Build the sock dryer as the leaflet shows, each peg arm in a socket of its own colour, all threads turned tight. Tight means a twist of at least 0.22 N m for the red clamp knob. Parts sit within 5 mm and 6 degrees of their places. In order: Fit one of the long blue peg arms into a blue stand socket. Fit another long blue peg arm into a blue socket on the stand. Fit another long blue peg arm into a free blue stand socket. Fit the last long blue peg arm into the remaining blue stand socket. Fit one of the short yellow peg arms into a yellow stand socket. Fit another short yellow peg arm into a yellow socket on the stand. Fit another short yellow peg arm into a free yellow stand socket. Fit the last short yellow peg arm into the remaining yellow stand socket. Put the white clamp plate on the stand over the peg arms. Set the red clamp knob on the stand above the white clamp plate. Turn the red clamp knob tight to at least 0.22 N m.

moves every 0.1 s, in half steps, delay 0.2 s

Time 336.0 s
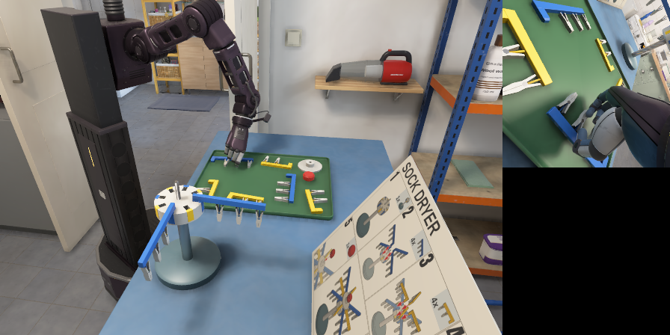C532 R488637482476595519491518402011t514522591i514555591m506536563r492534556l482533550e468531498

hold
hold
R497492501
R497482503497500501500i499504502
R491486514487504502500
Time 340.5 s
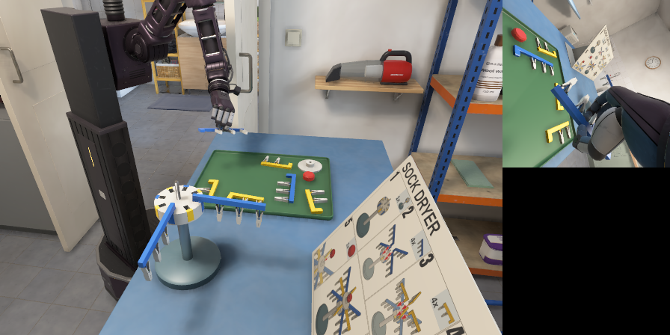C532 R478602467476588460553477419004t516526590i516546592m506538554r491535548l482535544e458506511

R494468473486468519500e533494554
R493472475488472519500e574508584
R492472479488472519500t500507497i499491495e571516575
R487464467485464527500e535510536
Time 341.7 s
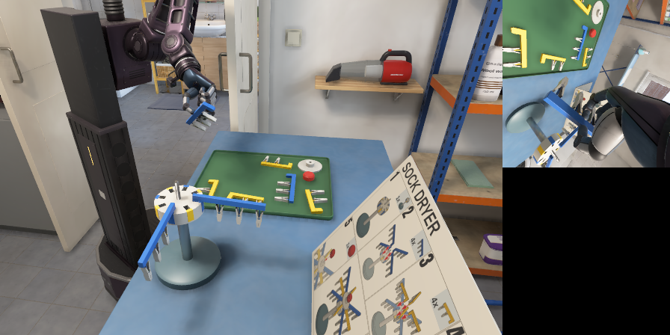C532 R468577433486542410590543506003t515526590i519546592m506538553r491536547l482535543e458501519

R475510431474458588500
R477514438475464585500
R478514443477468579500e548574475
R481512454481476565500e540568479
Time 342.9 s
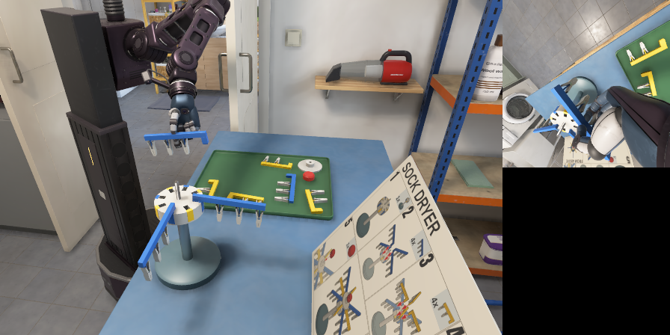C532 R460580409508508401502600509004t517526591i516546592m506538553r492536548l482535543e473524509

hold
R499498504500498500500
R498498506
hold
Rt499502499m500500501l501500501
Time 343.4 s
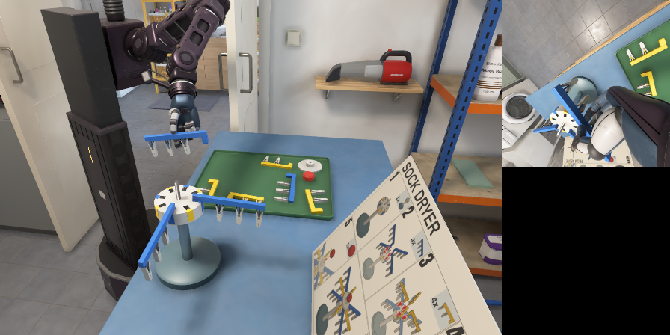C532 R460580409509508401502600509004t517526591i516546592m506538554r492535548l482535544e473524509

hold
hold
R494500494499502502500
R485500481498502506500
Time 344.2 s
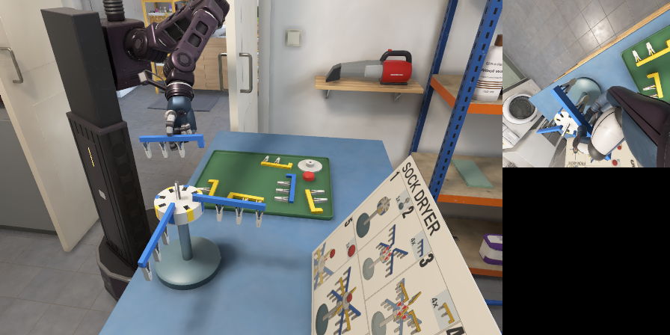C532 R458580405507508401498600508004t516526591i516546592m506537555r492535548l482535544e472526506

R466500441496504513500t499504498i501494497m500500499l500500499e511620459
R472502456496504511500t499505497i501493496r500501499e507630464
R472502464497504510500t500506497i502492495e490608465
R472506464496502507500m500500499e473580464
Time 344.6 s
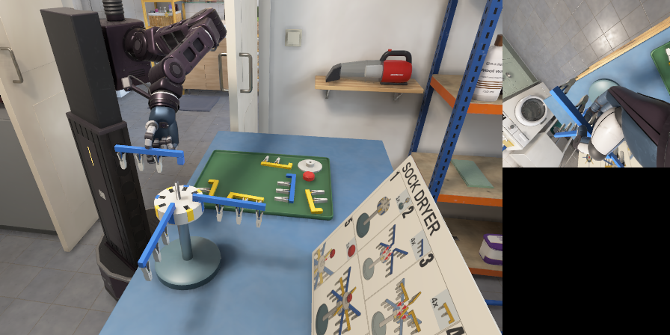C532 R450580391504506400489599506004t516526591i516546592m506537554r492535548l482535544e471542496

R473518464496502505500i502493496r500500499
R476530469t500505498i500493496
R485536481
R494532494t500502499i499495497
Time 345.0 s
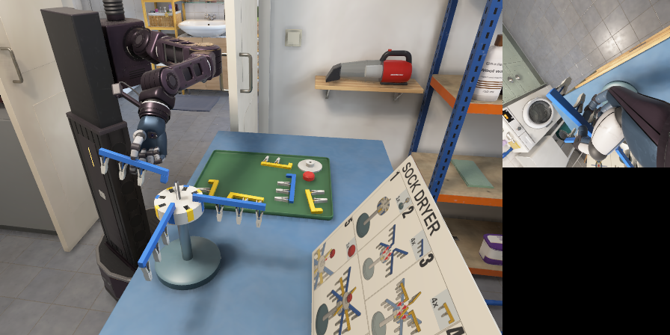C532 R444582383501505400484599505003t515526590i518546592m506537553r492536547l482535543e468560489

R499526502i499496498r500500501e499502497
R499516504499500502500m500500501e499496497
Rl500500501
hold
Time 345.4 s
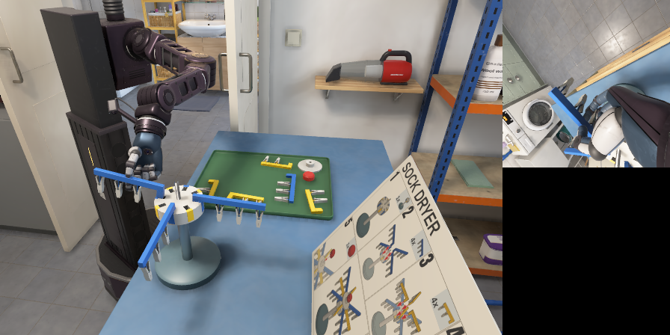C532 R442589379501505400484599504004t515526591i516546592m506537553r492536547l482535543e464564487

hold
R501500504506500495500
R499500504509498490500
R497498503512498489500
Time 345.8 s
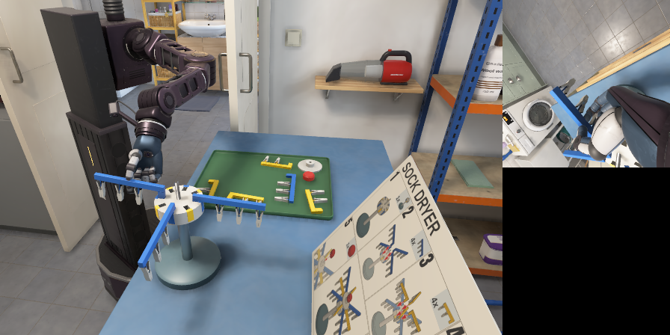C532 R442590379501504400483598504004t515526591i516546592m506537554r492536548l482535544e464564487

R497498503512500489500
R499500504508500494500
R499506504
R501508504
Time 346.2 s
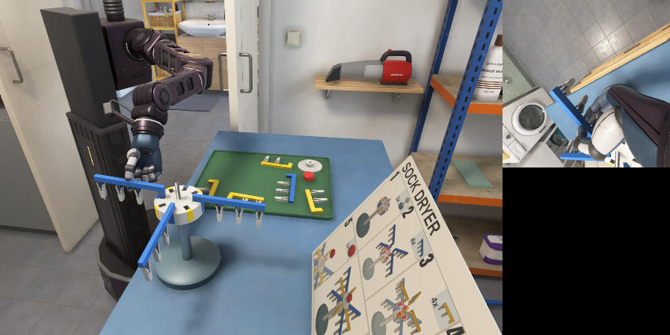C532 R442590379502512401489599512004t515526591i516546592m506537554r492536548l482535544e462565485

R501510504
R499510504
R499508504
R499504504
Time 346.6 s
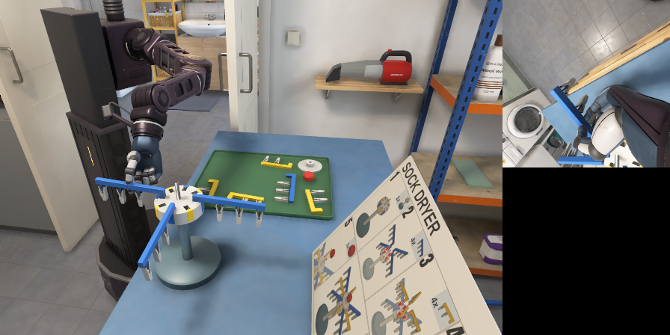C532 R442592379502513401490599513004t515526591i516546592m506537554r492536548l482535544e461566485

hold
hold
R499500504
R499504504499500497500
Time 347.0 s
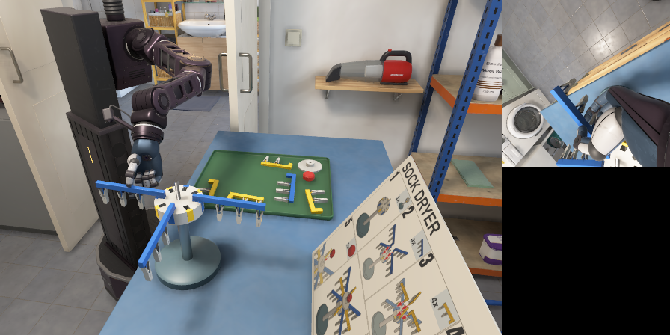C532 R442594379502513401490599513004t515526591i516546592m506537554r492536548l482535544e461566485

R499508504
R499510504499498496500
R499508504
R499506504499498497500
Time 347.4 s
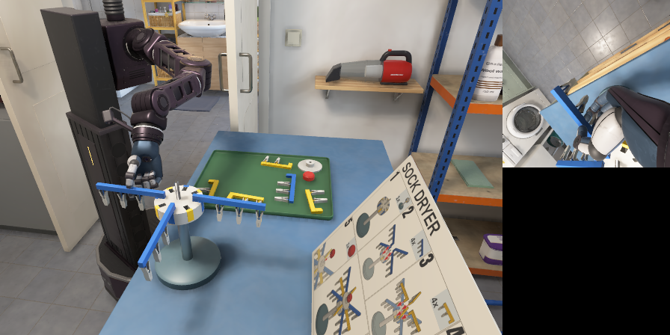C532 R442595379502513401491599513004t515526591i515546592m506537554r492536548l482535544e461566485

hold
Rt499502499m500500501
Rt499501499i500499499m500500501
Rt500499500i500501500m500500499
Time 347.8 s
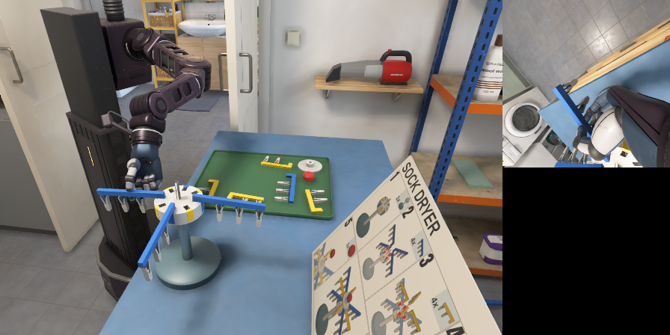C532 R442596379504512401493599512004t516526591i515546592m506537554r492536548l482535544e461567484

Rt500497500i500503500m500500499
Rt500494501i500505500
Rt499492501i499511499m500499504r500500501l500499502
Rt499498499i499508499m500499506r500497503l500499503
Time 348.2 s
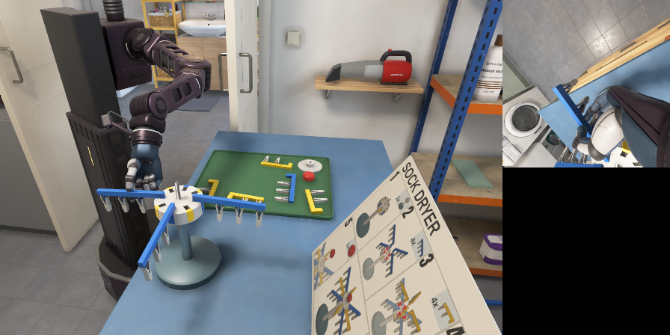C532 R442596379504512401493599512006t516524591i515548592m506537554r492536548l482535544e461567484

Rt499502499m500499506r500498504l500500503
Rm499500505r500499502l500500503
Rt499502500r500500502
Rr500500502
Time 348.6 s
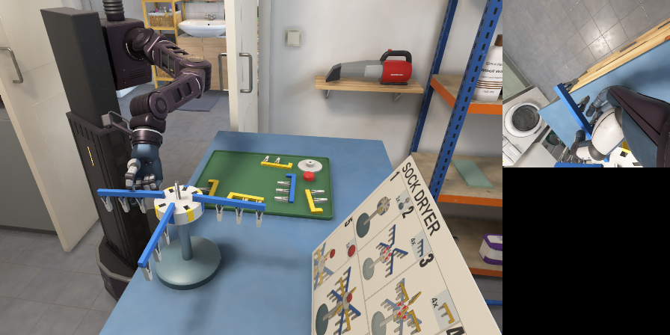C532 R442596379504512401493599512015t515520591i514557591m506536559r492534551l481534547e461567485

Rm500500501
Rr500500502l501500501
Rr500500502l501499502
R500498506l501500501
R498498512l500499501
R499492523
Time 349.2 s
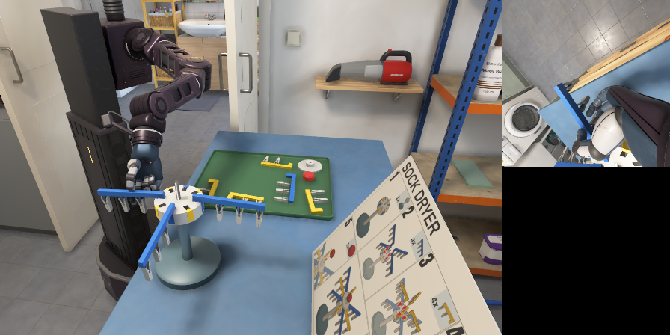C532 R442596379504512401493599512013t514522591i514557591m505536562r492534555l482533550e461567485

R499482531
R499460535
R498432533
R499412525
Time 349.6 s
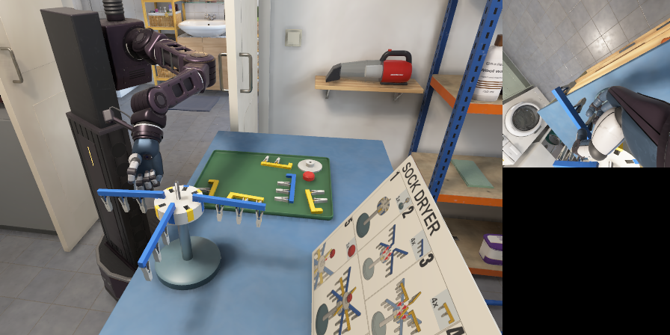C532 R442594383504512401493599512013t514522591i514557591m505536562r492534555l482533550e464564487

R500404515
R500416506
R499440504
R499466502
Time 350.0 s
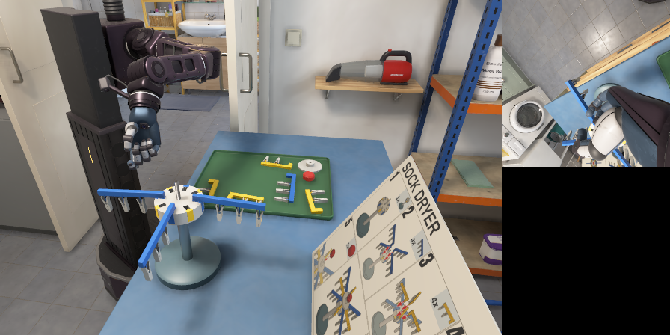C532 R442577387504512401493599512013t514522591i514557591m505536562r492534555l482533550e468559489

R499484504
hold
hold
hold
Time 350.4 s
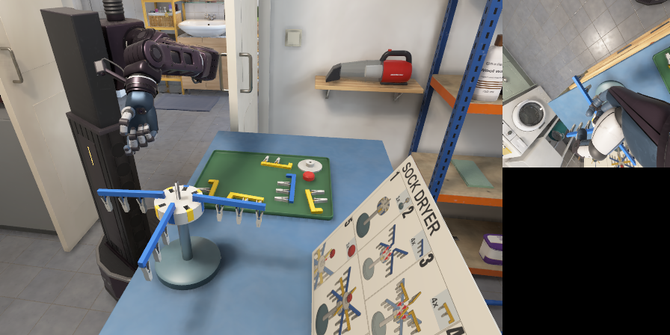C532 R442571387504513401493599512013t514522591i514557591m505536562r492534555l482533550e466559488

B498498503
B491491510
B482481521
B473471532
B466463540
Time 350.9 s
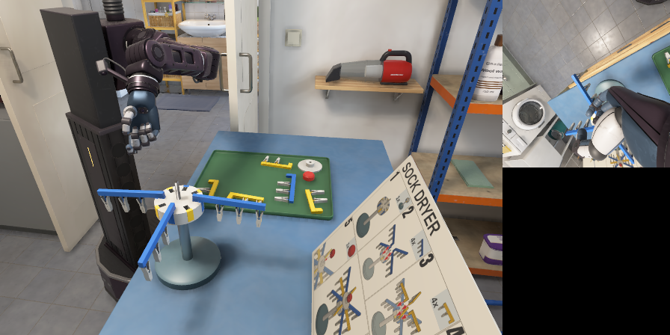C532 R444571387505512401493599512013t514522591i514557591m505536562r492534555l482533550e467559487

B461457546
B459454549
B459454550
B461457547
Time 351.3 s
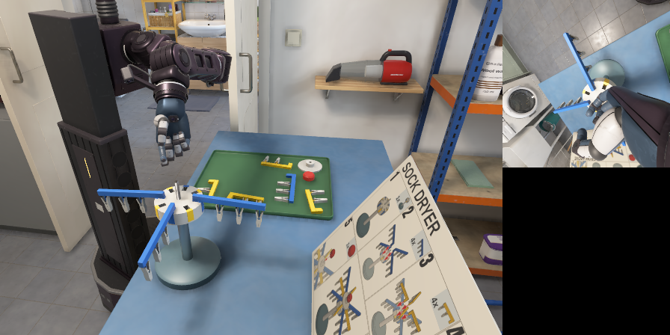C532 R465572375516512402491599511013t514522591i514557591m505536562r492534555l482533550e477559478

B464461542
B471468534
B479478524
B489488513
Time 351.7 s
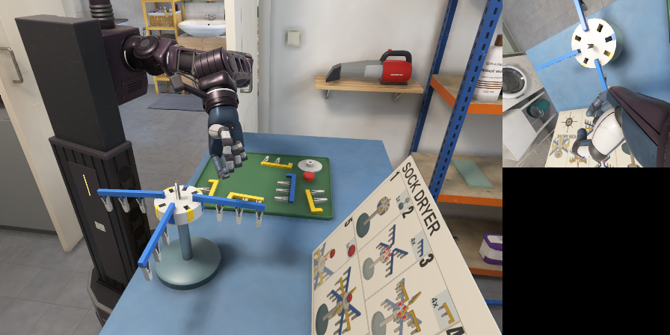C532 R494572365530512405490599510013t514522591i514557591m505536562r492534555l482533550e491559469

hold
hold
R499498504
hold
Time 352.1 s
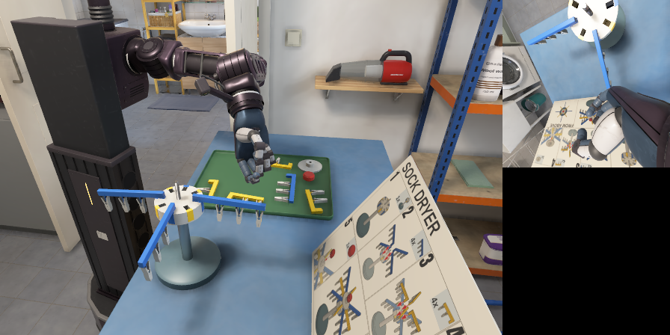C532 R503571362534512407489599509013t514522591i514557591m505536562r492534555l482533550e496559466

hold
hold
hold
hold
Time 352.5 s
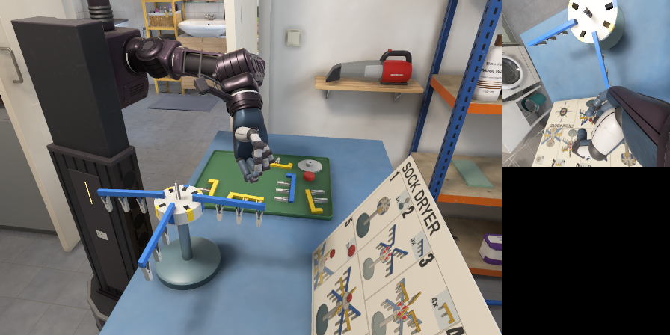C532 R503571362534513407489599509013t514522591i514557591m505536562r492534555l482533550e496559466

hold
hold
R502502515503502490500
R507506532507504477500
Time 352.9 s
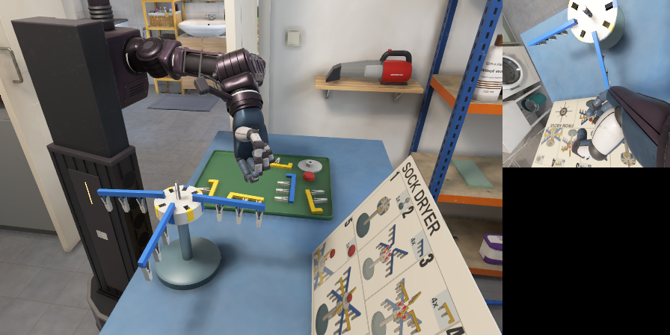C532 R503571362534512407489599509013t514522591i514557591m505536562r492534555l482533550e496559466

R516514555513508460500
R523524574518512443500
R529536593525518428500
R534546605531526422500
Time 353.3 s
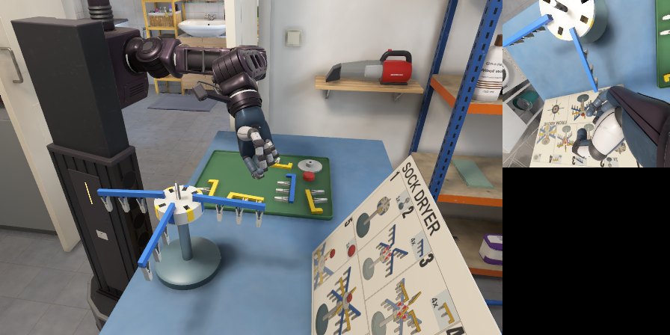C532 R505574369533512406509598516013t514522591i514557591m505536562r492534555l482533550e499556471

R536556612539532422500
R538560613544538426500
R537564608546542433500
R538566604551544438500
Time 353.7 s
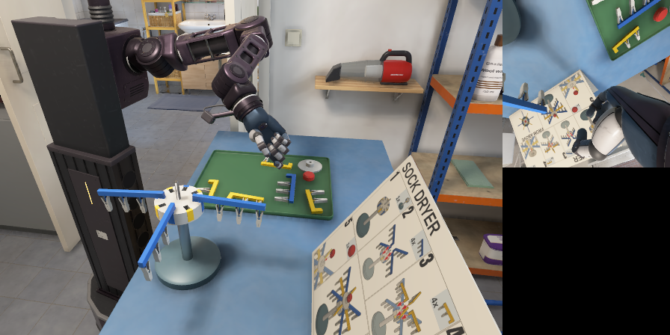C532 R512584390522518404561574528013t514522591i514557591m505536562r492534555l482533550e502542486

R535568601553544445500e473430512
R533568596554544454500e460424481
R532570592558544462500e454432454
R532574590561542465500e459456439
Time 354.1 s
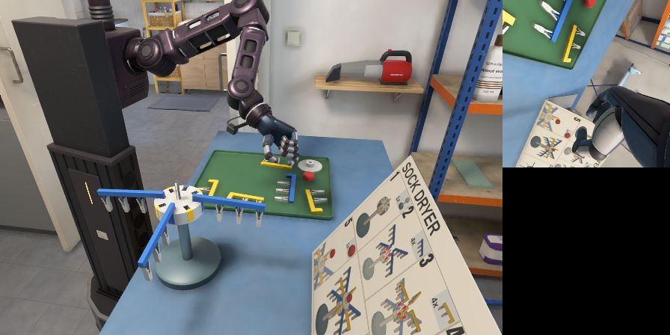C532 R519598411506545411592532523013t514522591i514557591m505536562r492534555l482533550e500528495

R532578590564540470500e463480425
R531580587565536474500e470502421
R528574578559530481500e478518424
R523566566551526485500e482530429
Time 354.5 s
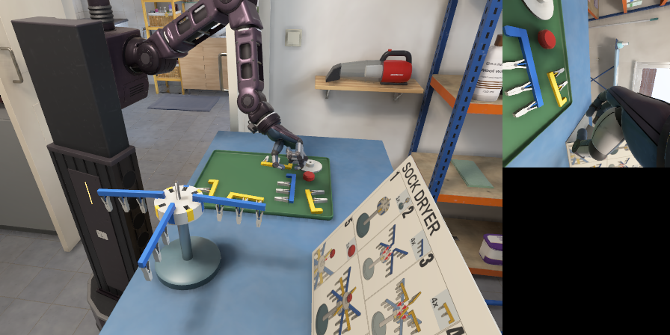C532 R525615429497578437600504501013t514522591i514557591m505536562r492534555l482533550e491518484

R519548548537518489500e486530443
R511532533525512493500e489524457
R503514518
R500506508504502499500
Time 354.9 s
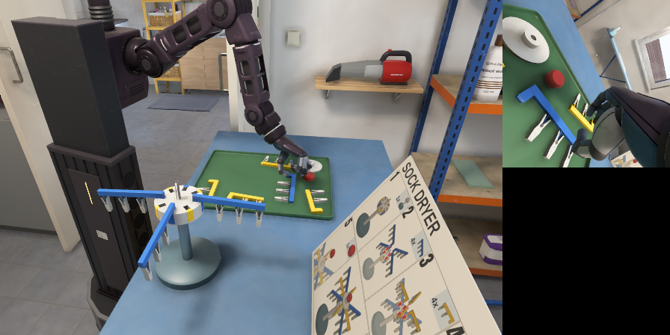C532 R530627442498594466599497485013t514522591i514557591m505536562r492534555l482533550e488523471

hold
hold
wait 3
R498498499
R499498497
